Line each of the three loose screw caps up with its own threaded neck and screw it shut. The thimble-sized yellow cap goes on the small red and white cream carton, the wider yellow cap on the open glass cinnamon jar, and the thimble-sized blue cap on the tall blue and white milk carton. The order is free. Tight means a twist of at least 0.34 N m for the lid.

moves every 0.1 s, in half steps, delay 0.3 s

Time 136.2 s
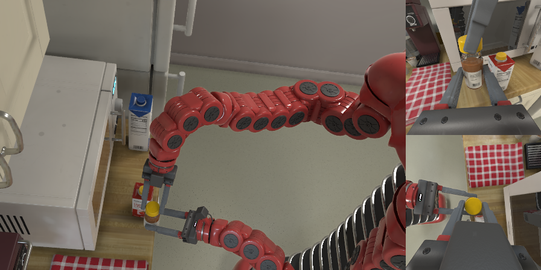C554 R499776384492591460402500520038e549722432 L498791385407526527527500596042e596787334

R504504499
R504506499
R502506502500500500514
hold
R502498502504500499500
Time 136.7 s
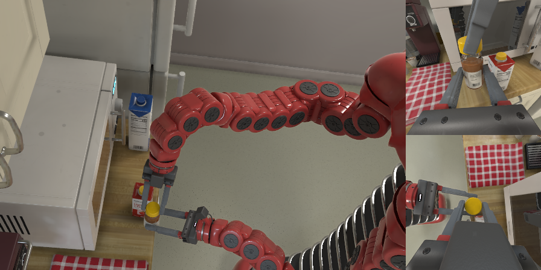C554 R500776384492591460402500520038e549723432 L498791385407526527527500596042e596787334

R502498502514500498500
R504498499524500496500
R504500499532500495500
R502500502534500495500
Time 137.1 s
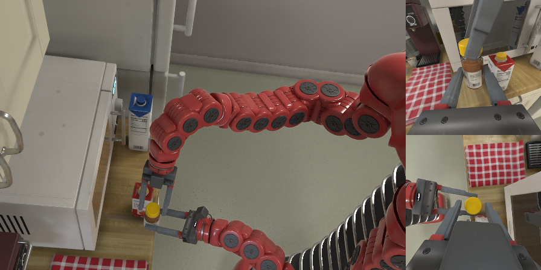C554 R500777384492592461402500520052e549723432 L498791385407526527527500596042e596787334

R502502502535500492500
R502500502535500492500e478448426
R504500501534500495500e484464422
R504500501528496496500
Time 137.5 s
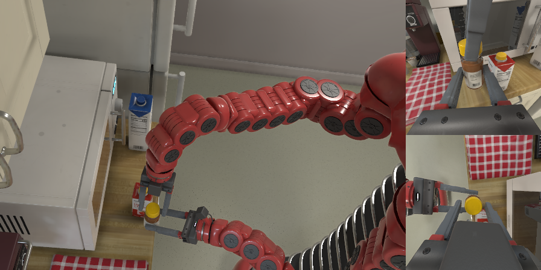C554 R500778384496598479402500520052e546715425 L498791385407526526527500596042e596787334

R504500501518468499500
R502498502510434500500
R504498501504400501500
R503498504502382500500
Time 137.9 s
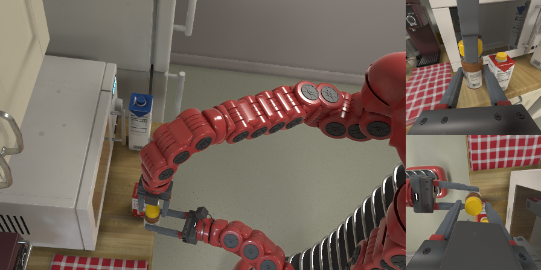C554 R500779384500600497402500519052e543708412 L498791385407526526527500596042e596787334

R503498504500372500500
R502498502500372500500
R504498499500382500500
R504496499500398500500
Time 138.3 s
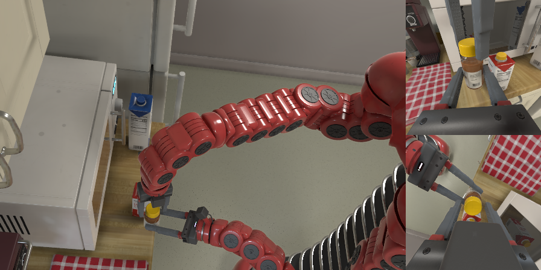C554 R500779384500600500409500459052e543707409 L498791385407526526527500596042e596787334

R504496501500434500500
R502496502500468500500
hold
R502498502498498500460
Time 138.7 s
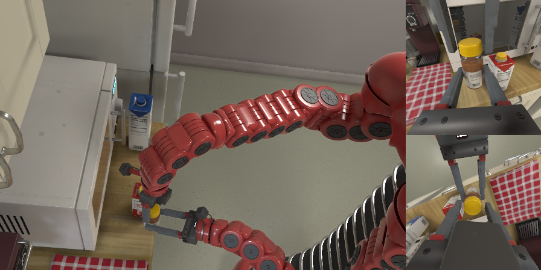C554 R500779384500600500457500410052e543708409 L498791385407526527527500596042e596787334

R504498501498500500460
R504498501500500500460
hold
R502496500500500502461
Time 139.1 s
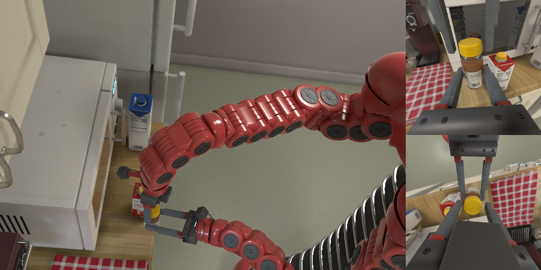C554 R500779384500600500465500406052e542707409 L498791385407526527527500596042e596787334

hold
R502498500500504500500
R504498501500520500500
R502498500500542500500
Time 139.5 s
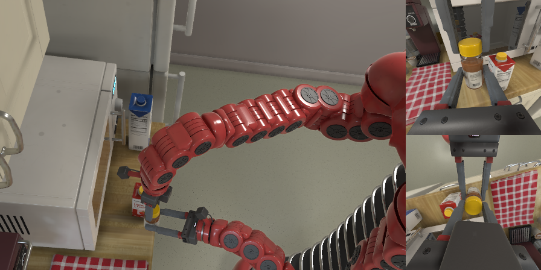C554 R500779384500600500465500406038e543708409 L498791385407526526527499596042e596787334

R504498499500574502500
R502498500500602500500
R504498499500622502500
R502498500500630500500e498494500
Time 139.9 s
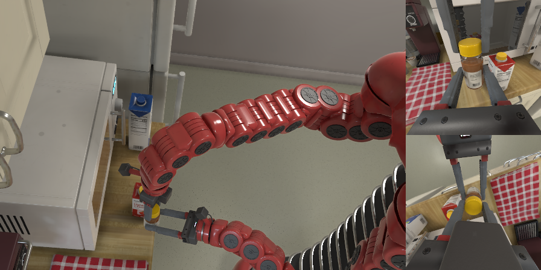C554 R500779384500600500450500413038e543708410 L498791385407526527527499596042e596787334

R502498500500632502500
R502498502500632500500
R502498500498632500500
R504500499498632500500
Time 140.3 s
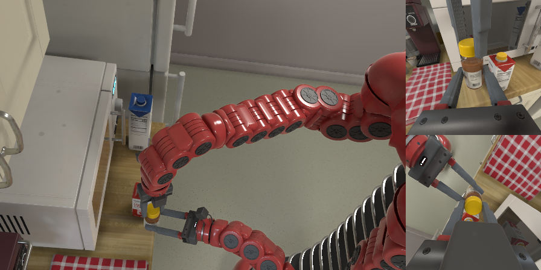C554 R500779384500600500405500470038e543708409 L498791385407526527527499596042e596787334

R504500499500628502500
R504498499500624500500
R502498500500616500500e495502497
R502498500498612500500
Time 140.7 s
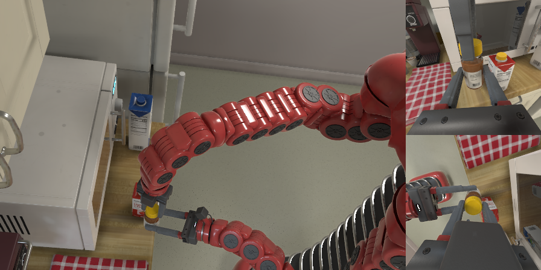C554 R500779384500600500413500549038e543706409 L498791385407526527527499596042e596788334

R502500500498608502500
R502498502500606502500e500504502
R504498499500606500500e498510502
R502500500498610500500
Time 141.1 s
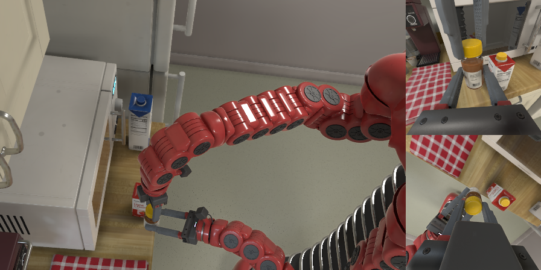C554 R500779384500600500468500595038e543704409 L498791385407526526527499596042e596787334

R502500500500614500500e497494496
R502498500500614502500e498512498
R504498499500608502500
R504498499498604502500
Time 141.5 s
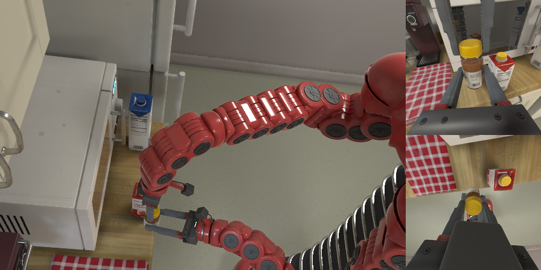C554 R500779384500600500534500594038e543704409 L498791385407526526527499596042e596787334

R502498502498602502500e498494498
R502498502498602500500e494514501
R502498500500606500500
R502500500500614502500
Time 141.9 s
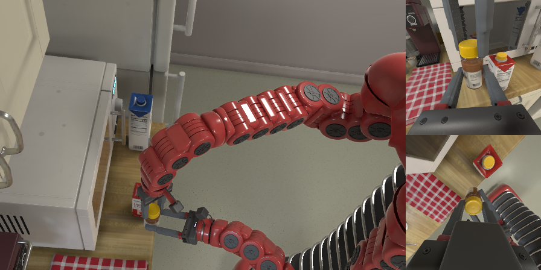C554 R500779384500600500585500553038e543705409 L498791385407526527527499596042e596788334

R502498500500610502500e500496498
R504498499500590502500e498520502 Le498498498
R504498499498562500500
hold
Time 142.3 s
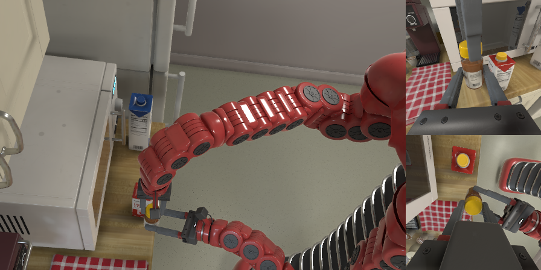C554 R500779384500600500599500488038e543705409 L498791385407526527527499596042e596787334

R500498500498516502500
hold
hold
hold
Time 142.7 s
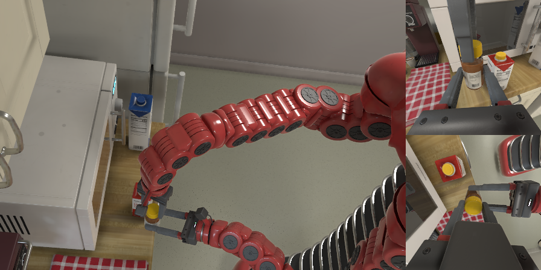C554 R500779385501600500590499456038e543708410 L498791385408526528529500596043e596787332

R500498500500504500521
hold
hold
hold
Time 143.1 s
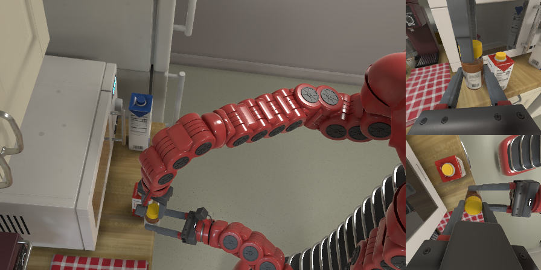C554 R500779384500600500589500455038e543708410 L498791385408526528529500596042e596787332

hold
hold
R502494502 L502498500
R502488502
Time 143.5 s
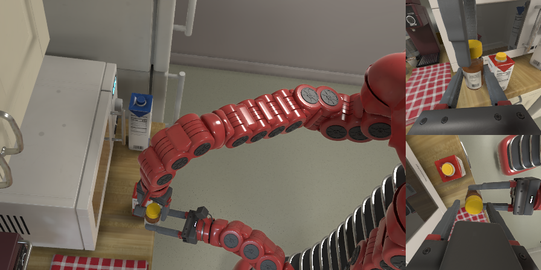C554 R500779384500600500589500454059e542707409 L498791385407526527527500596042e596787334

R503480504
R503470506
R501466518500504500500 L498498500
R495466535500506500500 L490504498500496502500
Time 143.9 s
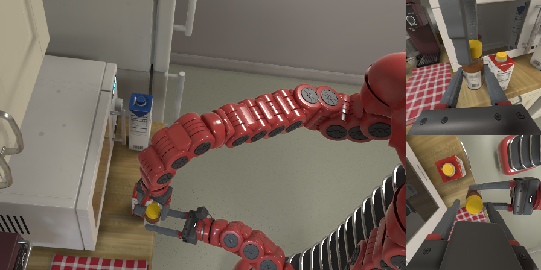C554 R500778384500600500588500453059e542707409 L498791385407526527527500596042e596787333

R489474558500512500500 L473514496500492502500
R484486579500516500500 L455524495500486500500
R482498592500518500500 L436534494500482500500
R484504590500518500500 L422546490500476500500e460530581
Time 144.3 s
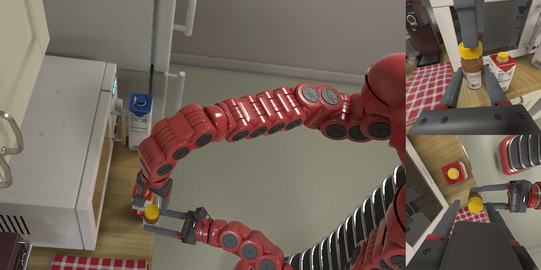C554 R499773388500600500587500451059e542705411 L496792385407526525526500597042e595787334

R485502575500514500500 L415552489500474500500e460530593
R490500554500510500500 L417554489500474500500e456522594
R495498533500506500500 L432552490500478500500
R501498516 L448546494500482500500
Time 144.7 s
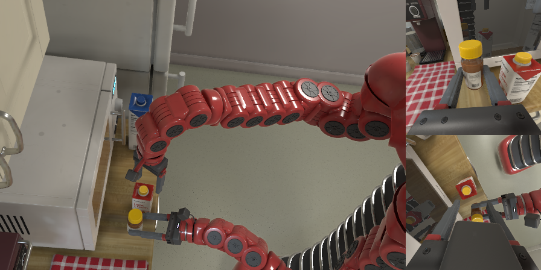C554 R495773403500600500581500442059e541705422 L484799383404525515515499599042e590791343

R503496506 L469540495500488498500
L486532498
L495524497
L502516498
